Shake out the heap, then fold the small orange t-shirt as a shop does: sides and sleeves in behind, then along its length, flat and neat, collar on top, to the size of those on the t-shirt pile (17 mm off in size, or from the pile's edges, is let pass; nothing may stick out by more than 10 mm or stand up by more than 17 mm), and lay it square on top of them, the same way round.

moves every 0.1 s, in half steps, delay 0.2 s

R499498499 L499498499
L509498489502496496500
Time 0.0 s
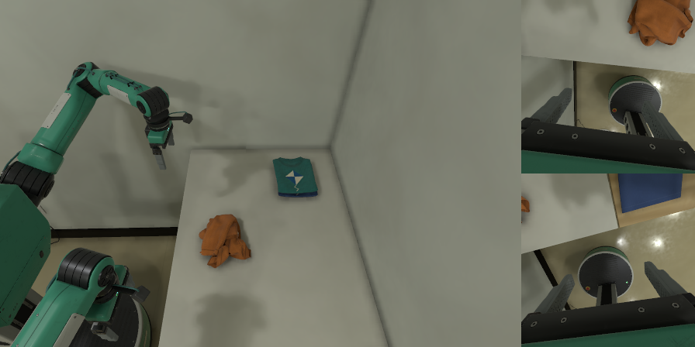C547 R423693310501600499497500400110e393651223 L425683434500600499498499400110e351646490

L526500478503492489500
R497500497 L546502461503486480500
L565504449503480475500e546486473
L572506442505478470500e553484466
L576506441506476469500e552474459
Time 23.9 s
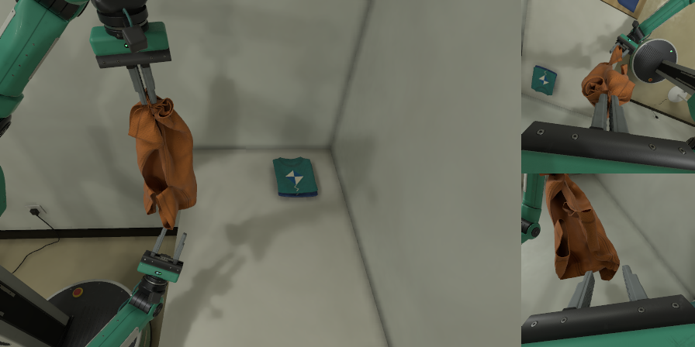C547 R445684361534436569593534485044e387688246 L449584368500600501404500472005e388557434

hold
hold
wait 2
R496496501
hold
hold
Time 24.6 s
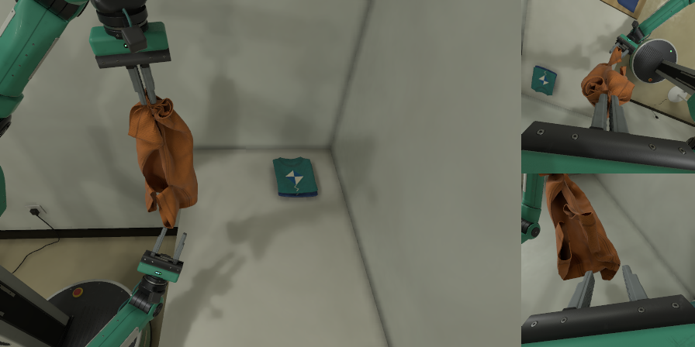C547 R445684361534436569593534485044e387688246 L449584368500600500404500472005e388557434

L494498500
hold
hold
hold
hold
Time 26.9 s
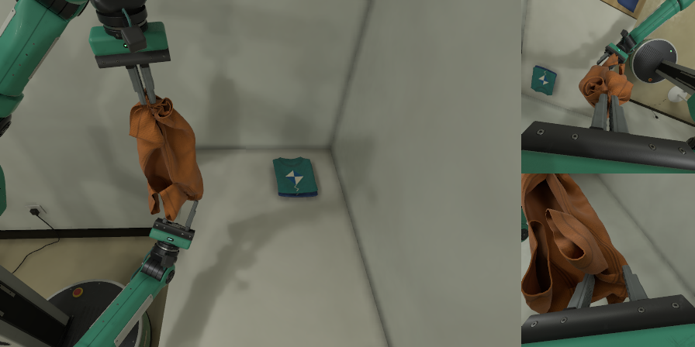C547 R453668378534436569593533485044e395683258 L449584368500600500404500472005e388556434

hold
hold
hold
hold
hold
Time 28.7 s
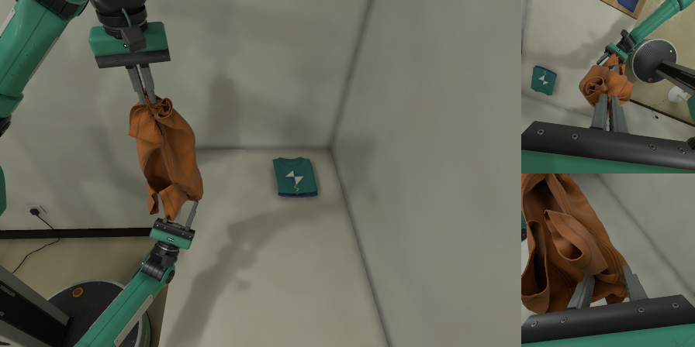C547 R453668378533436569593533486052e395683259 L449584368500600500404500472005e388556434

R504494518
R502494517
R503494514
R500496508
hold
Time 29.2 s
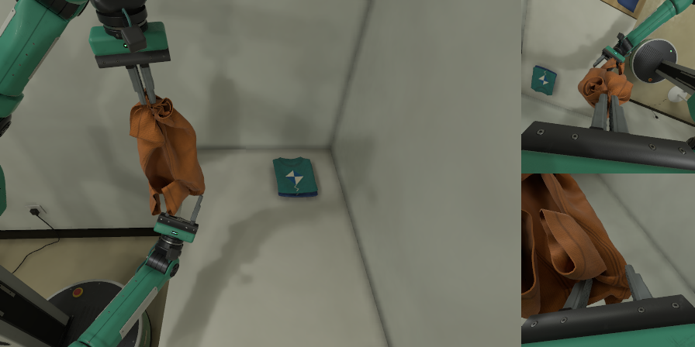C547 R455667383533435569593533486052e397682264 L449584368500600500404500472005e388556434

R499498499
hold
hold
hold
hold
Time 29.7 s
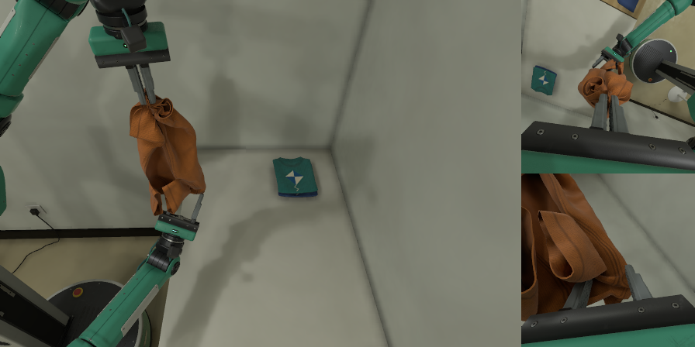C547 R455667384533435569593533486052e397682264 L449584368500600500404500472005e388556434

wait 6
R497498500500500500490
R497498500500500500490
R496498498500500500490
hold
R499498499
hold
R497498500500500500490
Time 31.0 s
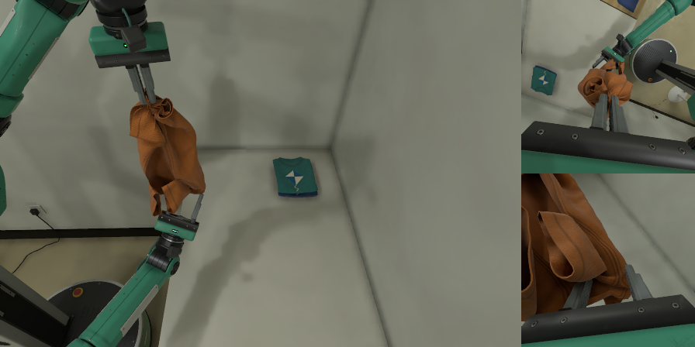C547 R455667384533436569593533486052e397682264 L449584368500600500404500472005e388556434

R496498498500500500490
R497496497500500500490
R499498499500500500490
R497498500500500500490
R496498498500500500490
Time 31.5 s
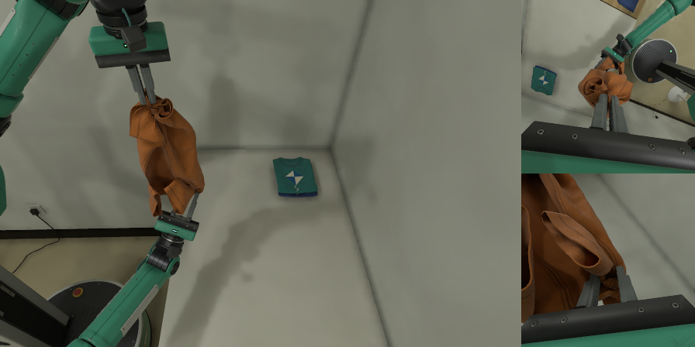C547 R455667384533436569593533486022e397682264 L449584368500600500404500472005e388556434

R497498497501500499492
R499498499501500499494
hold
hold
hold
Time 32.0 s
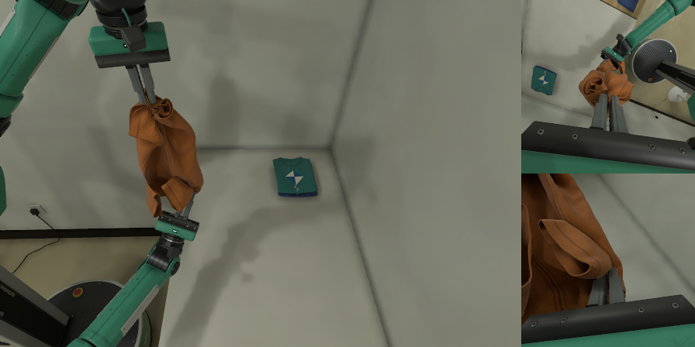C547 R455667384533435569593533486005e397682264 L449584368500600500404500472005e388556434

hold
hold
hold
hold
hold
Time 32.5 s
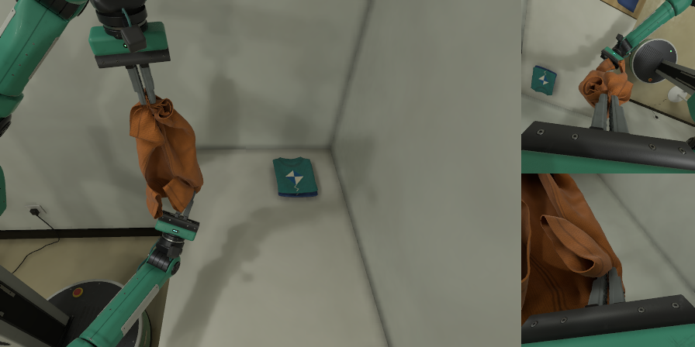C547 R455667384533435569593533486005e397682264 L449584368500600500404500472005e388556434

hold
hold
hold
hold
hold
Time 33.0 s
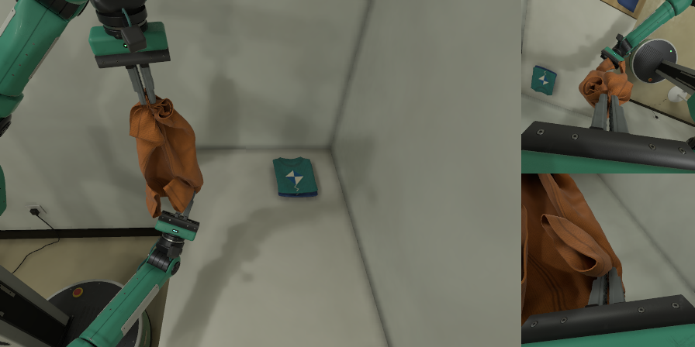C547 R455667384533435569593533486005e397682264 L449584368500600500404500472005e388556434

hold
hold
hold
hold
hold
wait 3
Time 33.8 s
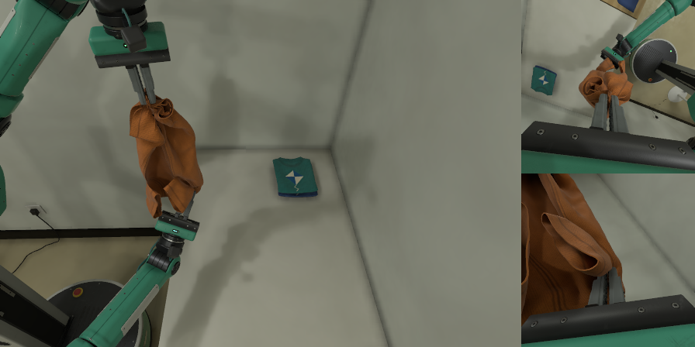C547 R455667384533435569593533486005e397682264 L449584368500600500404500472005e388556434

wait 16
R497496503
R498496507
R498496507
R498496504
R497496503
hold
R497498500
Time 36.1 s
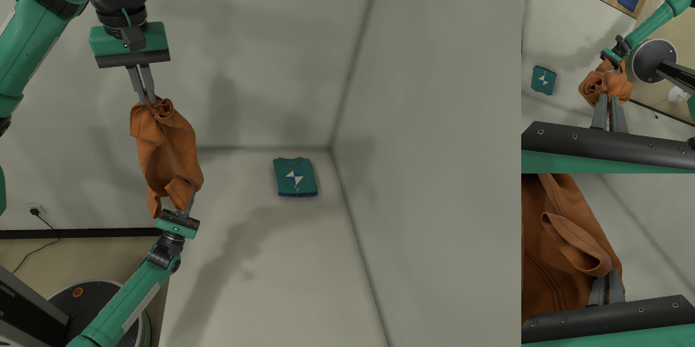C547 R456666385533435569593533486005e397682266 L449584368500600500404500472005e388556434

hold
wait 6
R494496494498496507500 L506500503
R492492489497492517500 L517504509
R490488484495490524500 L524506513
R489488483495486527500 L529508516
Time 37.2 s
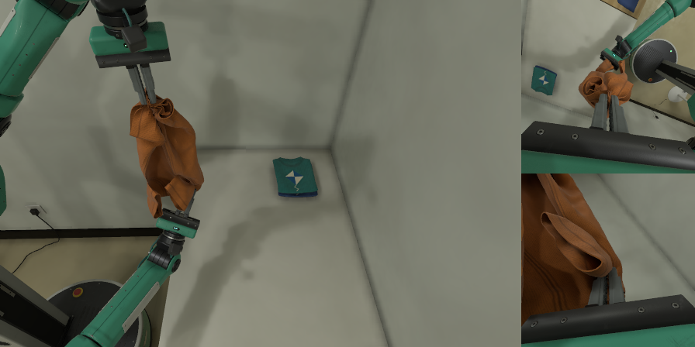C547 R455666385534437570592536488005e397682263 L450584369500600500404500472005e389557434

R486488480494484528500 L532508519
R485486481494484531500 L532510519
R485486481495486532500e500482456 L534510521
R485486481496486534500 L534510521
R485486481496486534500 L532510519e514512486
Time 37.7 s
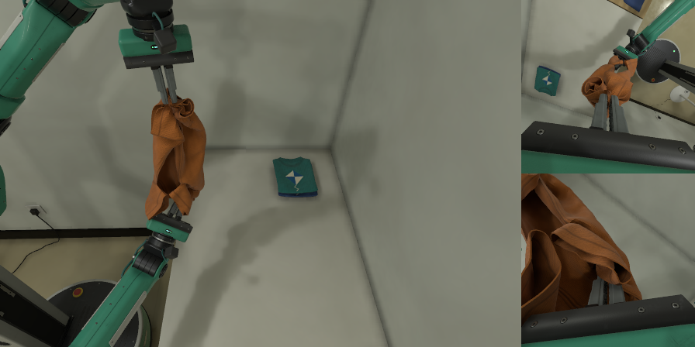C547 R452663380540452578580560496005e396679251 L459587374500600500404500472005e393561433

R485484481496488534500 L532510519e515510483
R485484481495490535500 L531510520e516514485
R486486483495490535500e489496471 L529510519e519516485
R486486483498488535500e511460468 L529512519e519516485
R485484484498490535500e532418461 L531512518e517516483
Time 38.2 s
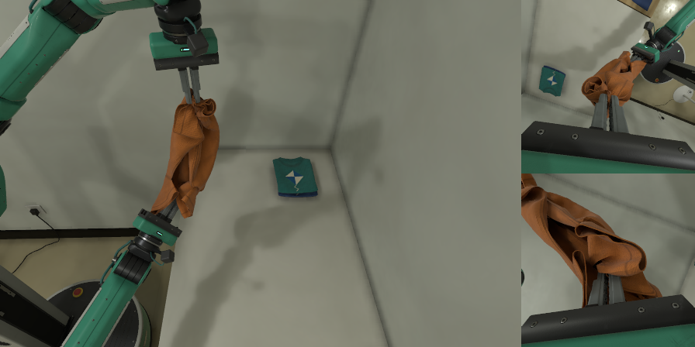C547 R449660375545469584556583501004e393678241 L469591380500600500404500472005e396564431

R488484484496492537500e540394464 L529514519
R488486484496492537500e537388470 L526514519
R488486484496492537500e532388475 L525512518
R488484484496494537500e522400479 L524514516
R489484486496496537500e512418483 L522516515
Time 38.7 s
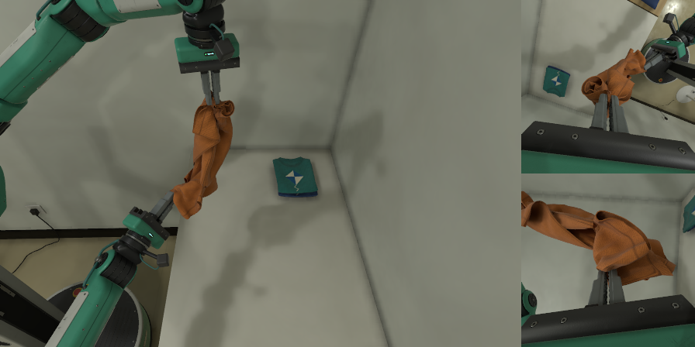C547 R447656371545487588524597502004e402650232 L478595385500600500404500472005e399568428

R489484486495496538500 L521514516
R489484486496496540500 L521516516
R490484487498496538500 L521518516
R492484486496498537500 L519518515
R490482487495498538500 L517518515
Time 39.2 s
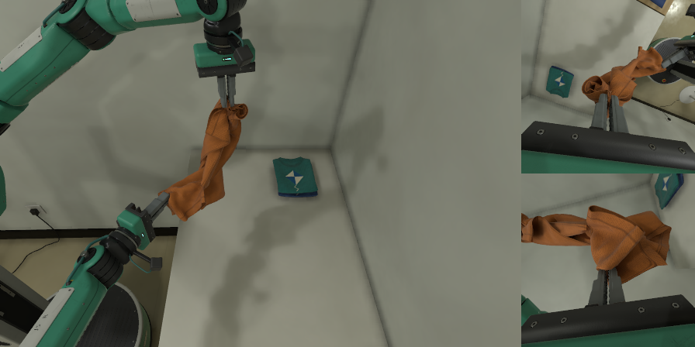C547 R444652366543505590488599500004e403629227 L485600389500600500404500472005e403572426

R492482489495498538500 L515520513
R492482489495500538500 L514518514
R492484489494502537500 L512520513
R493482487494502537500 L512522513
R495482489494502537500 L512522513
